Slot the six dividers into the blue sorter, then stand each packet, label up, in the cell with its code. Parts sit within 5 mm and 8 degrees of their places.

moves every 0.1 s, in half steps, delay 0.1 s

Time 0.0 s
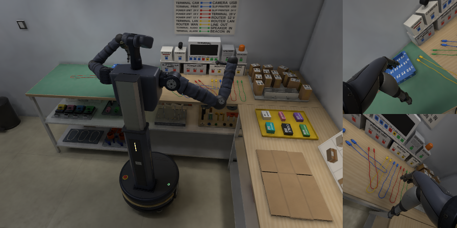C538 R603714628500600500521500598096t515488623i521606624m504606625r487607622l472604602e573710545 L413690682500600500479500402096t515512623i521394624m504394625r487393622l472396602e345691654

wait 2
Li501500500r500511501l500502501
Li502500500m501500500r500542494l502524507
Li502500500m502500500r502563467l506554496
Lr503550448l507561468
Lr502523457l505538455
Ll501511465
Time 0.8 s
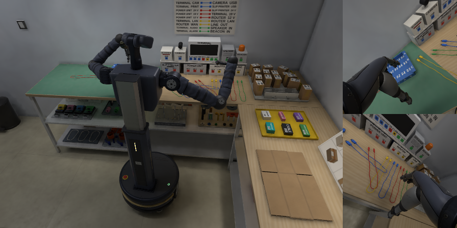C538 R603714628500600500521500598096t515488623i521606624m504606625r487607622l472604602e573710545 L413690682500600500479500402096t515512623i523394624m506394625r490460580l478459586e345691654

Ll500500486
Lr500500498l501500497
Lr500500498l501500498 B500500498
Lr500500498 B500500492
Lr500500498 B500500484
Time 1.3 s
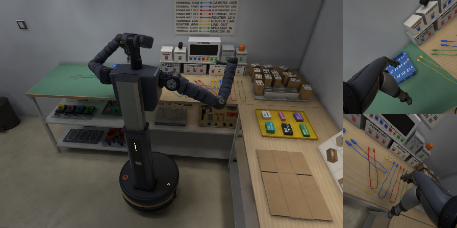C538 R603714628500600500521500598096t515488623i521606624m504606625r487607622l472604602e573710544 L414690682500600500479500402096t515512623i523394624m506394625r490461569l479462562e346691655

Ll500500499 B500500476
R501500497 B500500468
R501500497 Lr500499499l500499499 B500500461
R501500497 L502500499 B500500454
Lr500499499 B500500448
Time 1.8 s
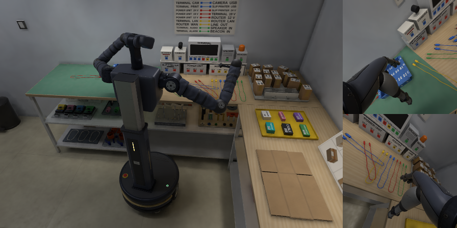C538 R610714609500600500532500595096t515488623i521606624m504606625r487607622l472604602e570711528 L428690684500600500468500405096t515512623i523394624m506394625r490460567l479461560e359691666

B500500441
R501500497 L502498499 B500500436
B500500431
L502500499 B500500426
B500500422
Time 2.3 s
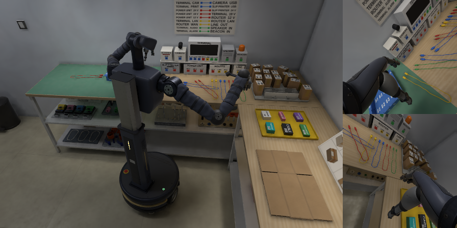C538 R618714568500600500553500585096t515488623i521606624m504606625r487607622l472604602e559711497 L458690684500600500447500415096t515512623i523394624m506394625r490460566l479461560e388691683

B500500420
B500500418
R499500498 B500500415
B500500414
B500500414
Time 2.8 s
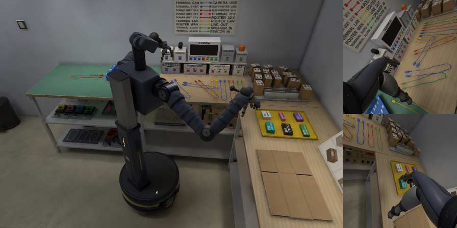C538 R613714514500600500576500565096t515488623i521606624m504606625r487607622l472604602e536711464 L495690673500600500424500435096t515512623i523394624m506394625r490460566l479461560e428691693

B500500415
B500500416
B500500418
B500500421
B500500425
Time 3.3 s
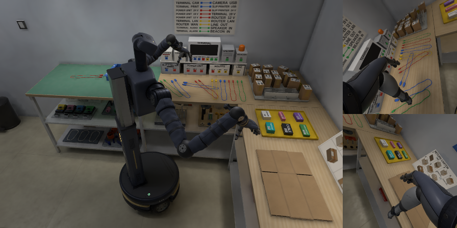C538 R592714464500600500592500539096t515488623i521606624m504606625r487607622l472604602e503711440 L528690650500600500408500461096t515512623i523394624m506394625r490460566l479461560e470691690

B500500429
B500500434
R501498502 B500500440
B500500446
L499500503 B500500452
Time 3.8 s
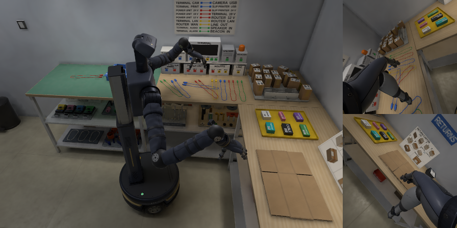C538 R564714430500600500599500515096t515488623i521606624m504606625r487607622l472604602e474711428 L548690626500600500401500485096t515512623i523394624m506394625r490460566l479461560e501691679

R501500502 B500500458
B500500466
B500500474
R501498502 L499500503 B500500482
B500500489
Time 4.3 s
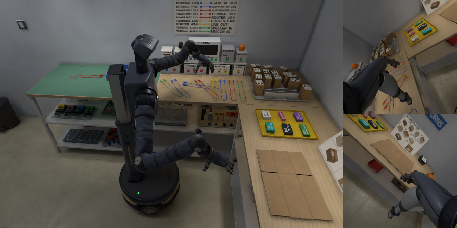C538 R547714415500600500600500502096t515488623i521606624m504606625r487607622l472604602e459711425 L556690611500600500400500498096t515512623i523394624m506394625r490460566l479461560e514691671

R502500503 L499500503 B502500496
B508500500
B518500501
B530500500
B540500500
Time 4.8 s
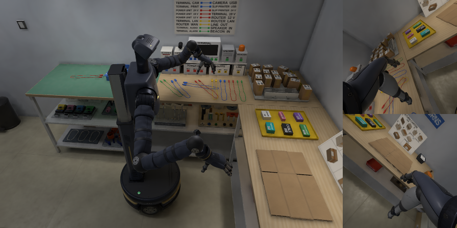C538 R550713414501600500600499501096t515488623i521606624m504606625r487607622l472604602e465710425 L561689610501600500400501499096t515512623i523394624m506394625r490460566l479461560e522691671

B549500500
B556500500
B562500500
B566500500
B569500500
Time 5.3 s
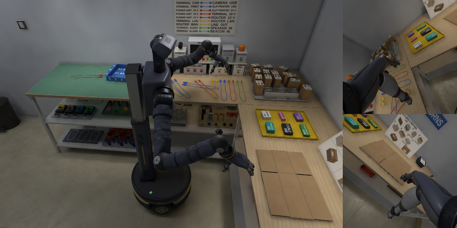C538 R579714414500600500600500501096t515488623i521606624m504606625r487607622l472604602e495710425 L590690611500600500400500499096t515512623i523394624m506394625r490460566l479461560e552691671

B569500500
B566500500
B562500500
B557500500
L496498500 B550500500
